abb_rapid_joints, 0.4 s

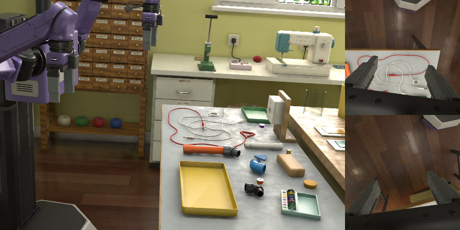R joints 69 101 142 106 -3 -163 84, 334 -508 218, 1 0 -100, 0 100 0, 94. L joints 154 -9 38 64 26 -110 73, 479 -14 296, 0 0 -100, 0 100 0, 94. Torso joints 631. Base. Camera 828 -1670 573, -14 94 -31, 98 17 6
T_ROB_R: MoveAbsJ [68.5,100.9,141.8,106.3,-2.9,-163.1,84.0], vmax, fine, tool0;
T_ROB_R: g_MoveTo 94.0;
T_ROB_L: MoveAbsJ [154.3,-8.7,37.5,64.1,26.5,-109.9,72.9], vmax, fine, tool0;
T_ROB_L: g_MoveTo 94.0;
Set_torso [631.0];
Set_base [0.0,0.0,0.0];

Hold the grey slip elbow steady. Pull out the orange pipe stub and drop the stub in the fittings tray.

T_ROB_R: MoveAbsJ [68.8,100.9,141.3,106.1,-3.2,-163.0,83.6], vmax, fine, tool0;
T_ROB_L: MoveAbsJ [154.0,-8.9,37.5,63.7,26.6,-110.1,73.0], vmax, fine, tool0;
Set_base [69.5,-3.4,-5.7];
